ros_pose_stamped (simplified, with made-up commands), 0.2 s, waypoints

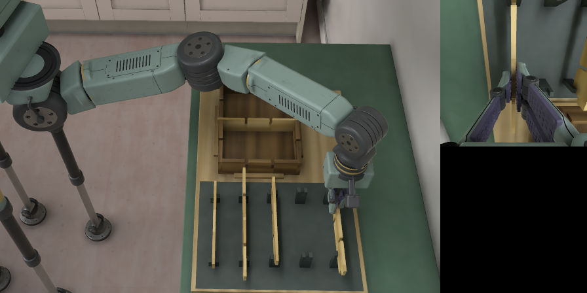R 883 -6 102, 0 0 -100, -96 -27 0, 4. Camera 821 -640 1147, -16 55 -82, 96 29 0
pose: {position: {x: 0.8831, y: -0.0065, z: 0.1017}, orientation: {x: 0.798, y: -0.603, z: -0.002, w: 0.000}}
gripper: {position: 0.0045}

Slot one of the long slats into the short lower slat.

pose: {position: {x: 0.8827, y: -0.0066, z: 0.1153}, orientation: {x: 0.798, y: -0.603, z: -0.002, w: 0.000}}
gripper: {position: 0.0000}
